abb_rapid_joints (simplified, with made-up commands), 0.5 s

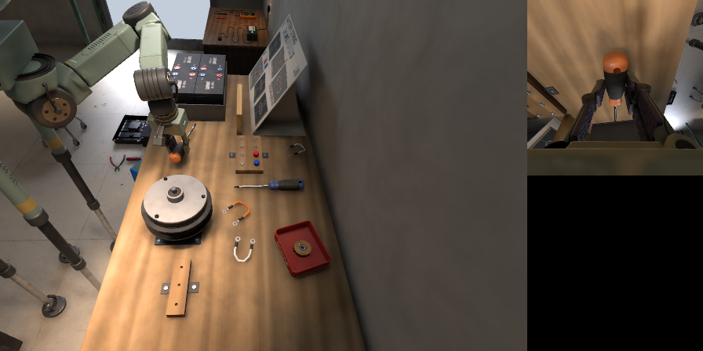R joints -44 109 76 129 72 101 23, 560 -93 56, 8 23 -97, -94 34 0, 32. Torso joints 598. Camera 649 -766 636, 18 66 -73, 98 -19 7
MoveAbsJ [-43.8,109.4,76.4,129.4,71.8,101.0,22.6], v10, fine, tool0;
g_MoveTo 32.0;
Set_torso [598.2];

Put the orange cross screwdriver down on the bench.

MoveAbsJ [-43.3,107.8,80.2,131.0,75.2,98.8,21.4], v60, fine, tool0;
g_MoveTo 0.3;
